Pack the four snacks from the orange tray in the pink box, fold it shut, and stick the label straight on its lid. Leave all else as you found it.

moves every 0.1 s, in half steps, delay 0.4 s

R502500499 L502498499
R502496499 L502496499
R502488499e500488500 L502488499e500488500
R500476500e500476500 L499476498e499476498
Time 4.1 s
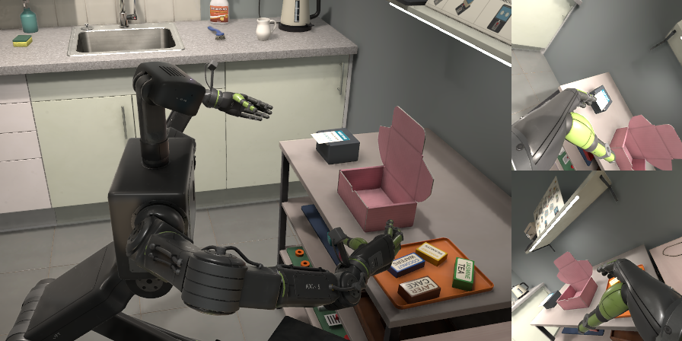C530 R565687498493523597597480512096t515488623i521606624m504606625r487607622l472604602e488651413 L508683659586516452458467415096t515512623i521394624m504394625r487393622l472396602e417731641

R500466500e500464500 L499464498e499466498
R501458498e498458501 L502456499e501458502
R501448498e496454501 L502448499e502452508
R502452499e498456501 L502452499e502456506
R500460500e500460500 L502458499e501460502
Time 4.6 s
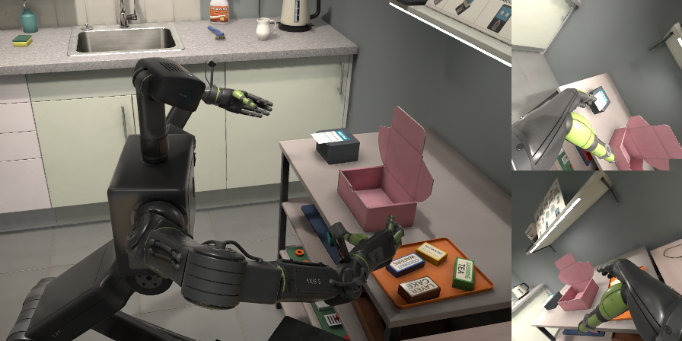C530 R565681498493523597597480512096t515488623i521606624m504606625r487607622l472604602e488647413 L508677659586516452458467415096t515512623i521394624m504394625r487393622l472396602e417727641

R500462500e500462500 L502460499e500462500
R502462499e500462500 L499460498e499462498
R501460498e500462500 L499460498e499462498
R501460498e500462500 L501460498e499462498
R500460500e500462500 L502460499e500460500
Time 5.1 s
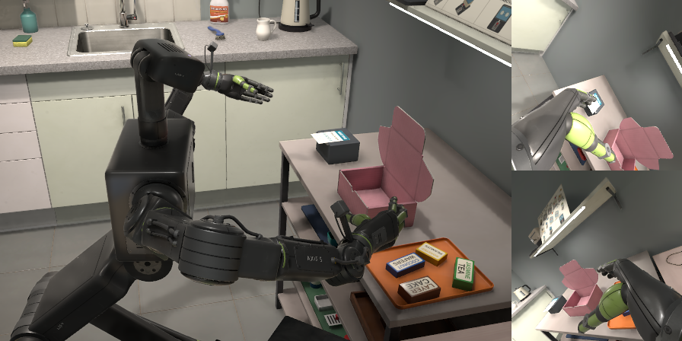C530 R565669498493523597597480512096t515488623i521606624m504606625r487607622l472604602e487635413 L508665659586516452458467415096t515512623i521394624m504394625r487393622l472396602e418715642

R500460500e500460500 L500458500e500460500
R500458500e500458500 L500456500e500460500
R501458498e500458500 L501458498e500460500
R501460498e500460500 L501460498e500460500
R500462500e502462499 L499462498e499462498
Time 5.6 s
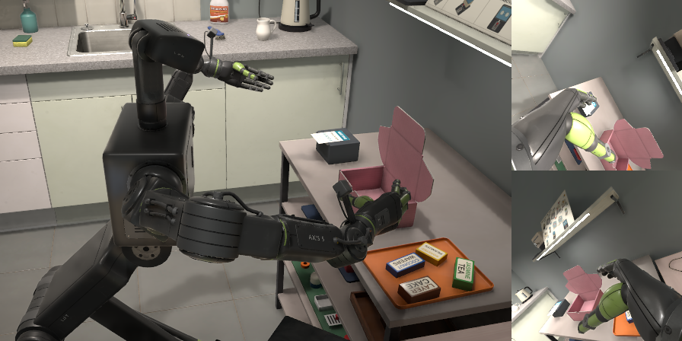C530 R565658498493523597597480512096t515488623i521606624m504606625r487607622l472604602e487624413 L508654659586516452458467415096t515512623i521394624m504394625r487393622l472396602e418704642

R500460500e500462500 L500460500e499460498
R499460498e500460500 L500458500e500460500
R499460498e500460500 L500460500e500462500
R500466500e502464499 L499464498e499464496
R500474500e506470498 L499474498e497470490
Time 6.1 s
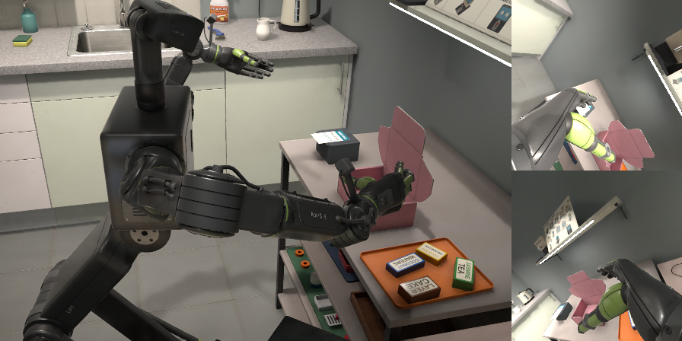C530 R565648498493523597597480512096t515488623i521606624m504606625r487607622l472604602e487613413 L508644659586516452458467415096t515512623i521394624m504394625r487393622l472396602e418693642

L499486498e498484492
R499496498
R499498498
L500496500
hold
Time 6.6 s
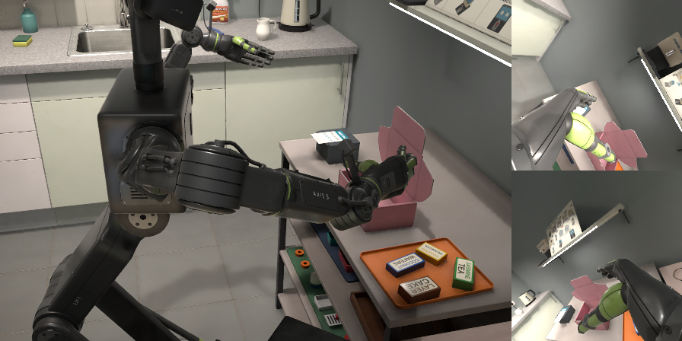C530 R565641498493523597597480512096t515488623i521606624m504606625r487607622l472604602e488605412 L508637659586516452458467415096t515512623i521394624m504394625r487393622l472396602e417685641

hold
B501500496
B502500486
B504500473
B507501459
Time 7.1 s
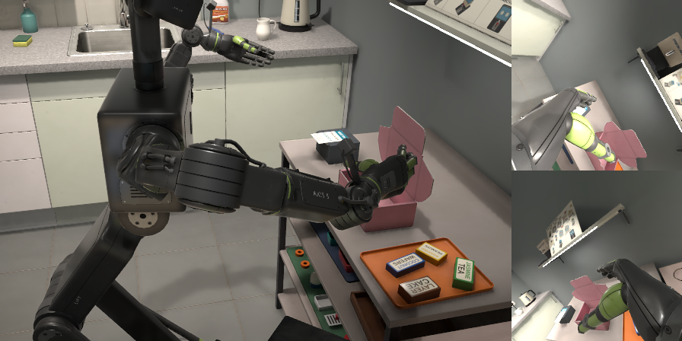C530 R565641498493523597597480512096t515488623i521606624m504606625r487607622l472604602e488605413 L508637659586516452458467415096t515512623i521394624m504394625r487393622l472396602e417685641

B509501448
B510501438
B511500432
B511500428
B512501426
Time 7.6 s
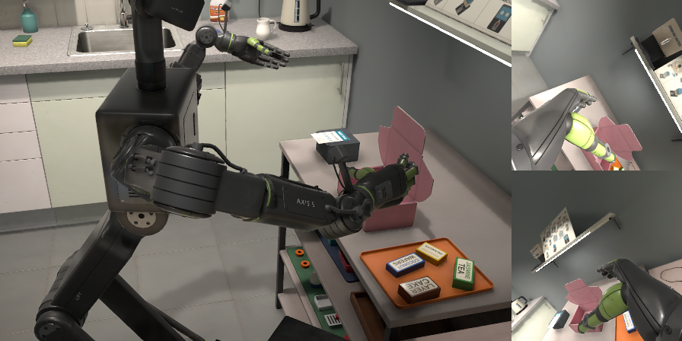C530 R562641484505523597598480500096t515488623i521606624m504606625r487607622l472604602e476605408 L525637650580515442449467421096t515512623i521394624m504394625r487393622l472396602e433685643

B512501427
B511501431
B510500438
B509500446
B507500457
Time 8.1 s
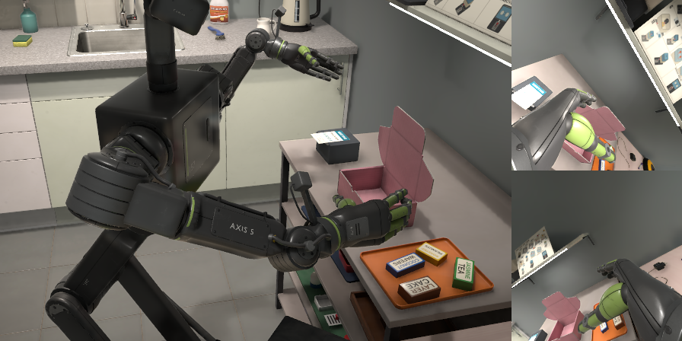C530 R552641452531523592594480474096t515488623i521606624m504606625r487607622l472604602e448605403 L561637623561516422429467438096t515512623i521394624m504394625r487393622l472396602e470685641

B504501470
L496498501 B502501484
hold
hold
hold
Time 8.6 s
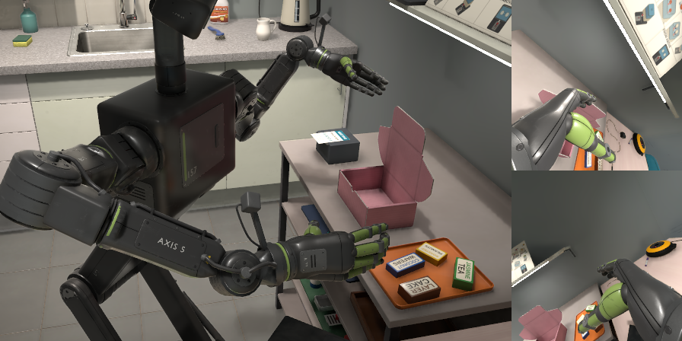C530 R539641432548523585587480456096t515488623i521606624m504606625r487607622l472604602e428605404 L581637598545516412419467452096t515512623i521394624m504394625r487393622l472396602e495685634

hold
hold
hold
L501500496
L502502491502504499500
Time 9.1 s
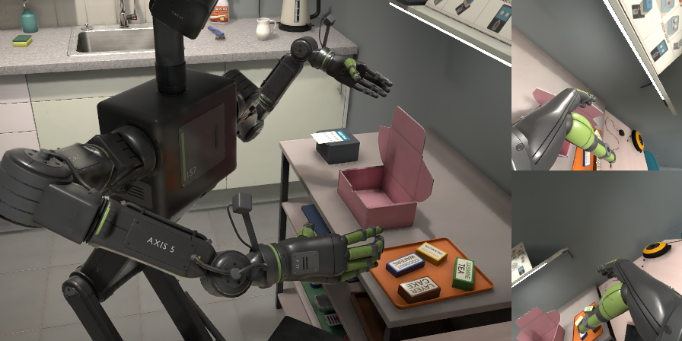C530 R539641433548523585587480456096t515488623i521606624m504606625r487607622l472604602e428605404 L581637598545516412418467452096t515512623i521394624m504394625r487393622l472396602e495685633

L504504484504506499500e513504494
L508506477504508499500e521508492
L512508468506510498500e524508491
L512510461508512498500e526508489
L512510453509516495500e530508487
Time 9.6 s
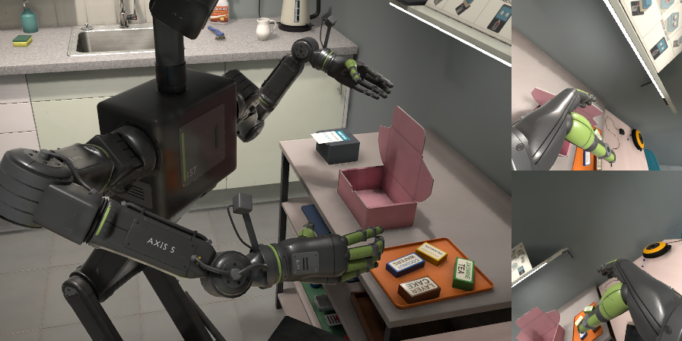C530 R539641433548523585587480456096t515488623i521606624m504606625r487607622l472604602e428605404 L582638596542517411417468454096t515512623i521394624m504394625r487393622l472396602e497685633

L512510447509518495500e535510486
L512510440511520495500e541508482
L513510434515522494500e545506481
L511510428516524491500e548504478
L507508423518524489500e551504475
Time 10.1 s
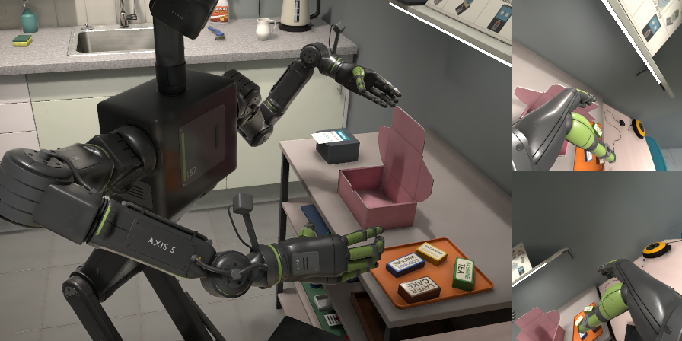C530 R539641432548523585587480456096t515488623i521606624m504606625r487607622l472604602e428605404 L585641585531522408411473463096t515512623i521394624m504394625r487393622l472396602e504687629

L504504418521526486500e555500474
L500504417523528485500e557494474
L495502416524528483500e557490474
L493500415526530480500e557486474
L488500414529530477500e559482473
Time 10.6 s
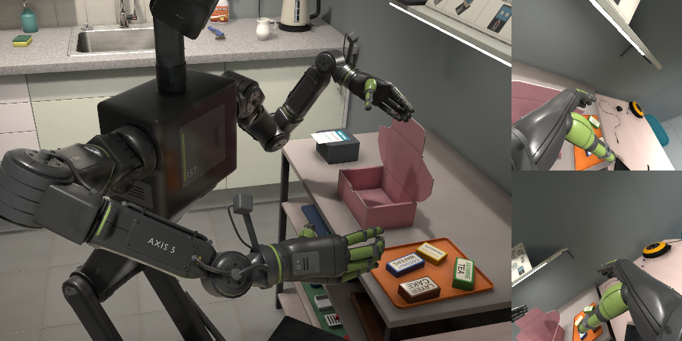C530 R539641432548523585587480456096t515488623i521606624m504606625r487607622l472604602e428605404 L587645562511537408402488484096t515512623i521394624m504394625r487393622l472396602e518688623

L485502419531530477500e556478472
L483502424532530474500e555474472
L482500428534528472500e555470474
L479502433534528472500e551466475
L479504439535528469500e547462476
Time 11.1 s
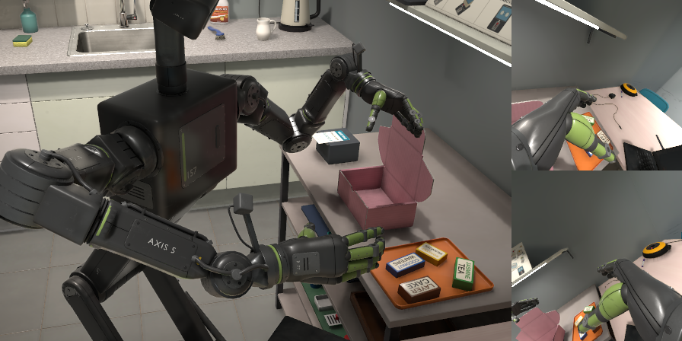C530 R539641432548523585587480456096t515488623i521606624m504606625r487607622l472604602e428605404 L584647540495561421401508512096t515512623i521394624m504394625r487393622l472396602e534684616

L481506447537526469500e545460481
L484508457537524469500
L486508465537522469500
L488508472537520469500e532454489
L492508477537520469500e529452492
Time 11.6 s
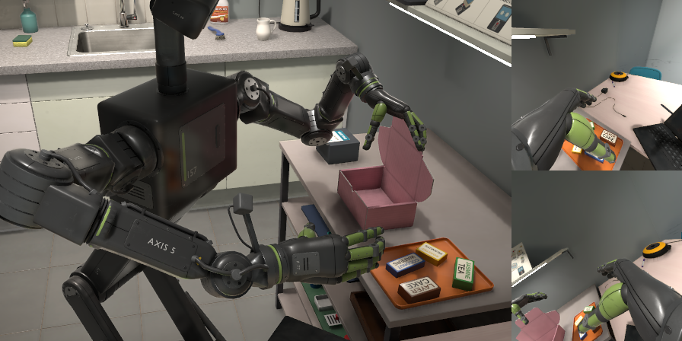C530 R539641432548523585587480456096t515488623i521606624m504606625r487607622l472604602e427605404 L580649525497583444411524540096t515512623i521394624m504394625r487393622l472396602e548674610

L494510487535518469500e523454492
L498510492536514471500e521456494
L501508498534512474500e518454497
L505506503532512474500e513456501
L507506509533510476500e511460501
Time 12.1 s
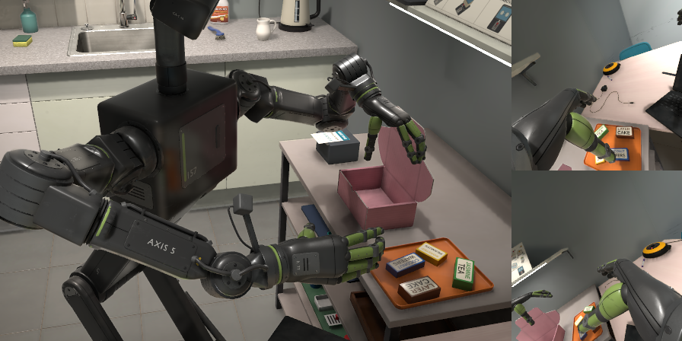C530 R539641432548523585587480456096t515488623i521606624m504606625r487607622l472604602e427605404 L578652519516596476429528565096t515512623i521394624m504394625r487393622l472396602e557661606

L508506512531510479500e508464500
L510504512528508480500e505466505
L510502514526506482500e505468503
L509500516523504485500e503472503
L509500516521504486500e501476504
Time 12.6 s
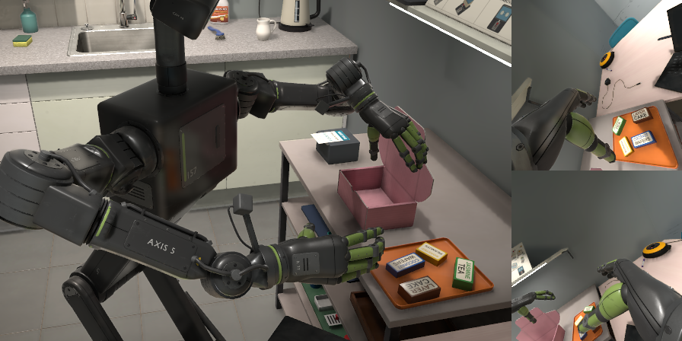C530 R539641432548523585587480456096t515488623i521606624m504606625r487607622l472604602e427605404 L581655521537593503443520580096t515512623i521394624m504394625r487393622l472396602e560649605

L508500514519504486500e501478502
L508498514516502489500e501484502
L506498513512500492500e501486502
L503498510509500493500e500488500
L502498508507502496500e499492504
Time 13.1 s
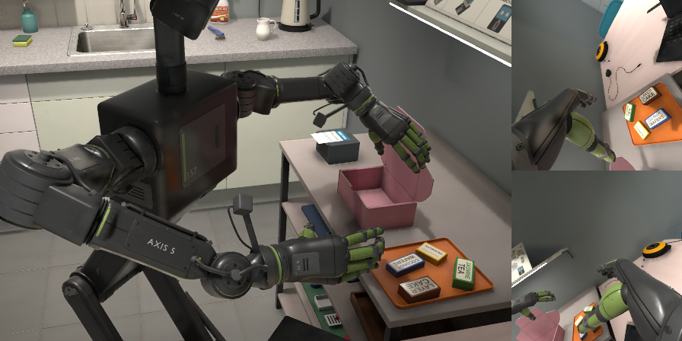C530 R539641432548523585587480456096t515488623i521606624m504606625r487607622l472604602e427604404 L585655525551583521449510585096t515512623i521394624m504394625r487393622l472396602e561642606

hold
hold
hold
hold
hold
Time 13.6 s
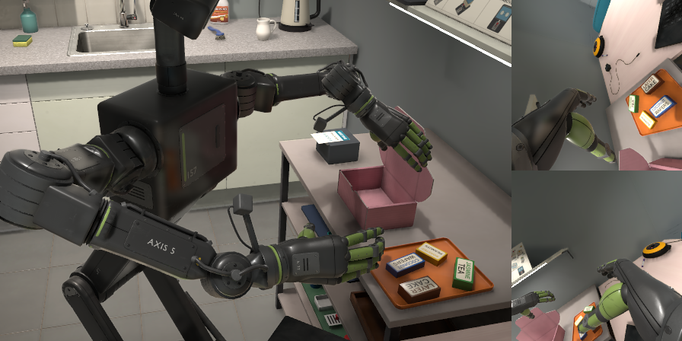C530 R539641432548523585587480456096t515488623i521606624m504606625r487607622l472604602e427604404 L586655528555579527450505586096t515512623i521394624m504394625r487393622l472396602e561639607

L497496503
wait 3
L500514500t500490501i500510501m500511500r500511500l500508504
L503532497t500489501i500512501m500512500r500512500l500509505
L509558495t500487501i500513500m500512500r500512500
L515578494t500488500i500511500m500512500r500512500l501507503
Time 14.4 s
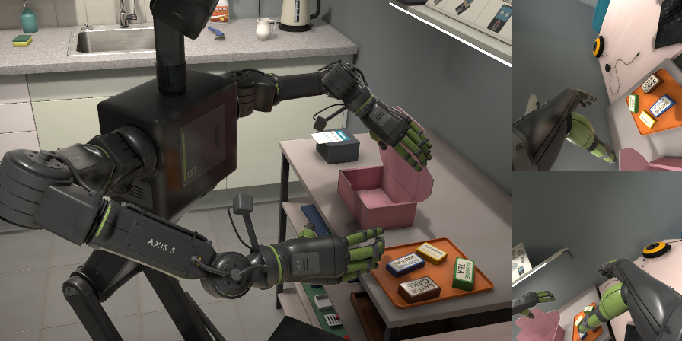C530 R539641432548523585587480456096t515488623i521606624m504606625r487607622l472604602e427605404 L586655528555579527450505586096t515512623i521395624m504394625r487394622l472396602e561639607

L516590491499498498500t500488500i500512500m500512500r500512500l501509503
L516596491t500490500i500505500m500506500r500505500l500510502
L516598491t500496500i500504500m500505500r500505500
L516598491t500498500m500501500l500504500e495532495
L516598491t501485498i500510499m500505499
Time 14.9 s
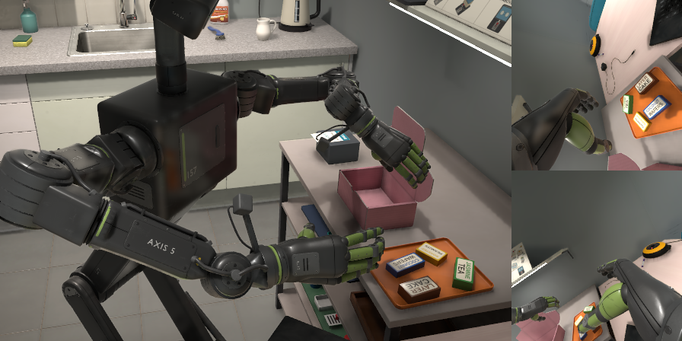C530 R539641432548523585587480456096t515488623i521606624m504606625r487607622l472604602e427605404 L590674525555579528449505586059t515491624i521417625m504416625r488415622l473411609e559646608

L516596491t500494500i500504500m500502500
L516592491t500503500i500498500m500501500
L514584492
L509564495
L506540498499500498500
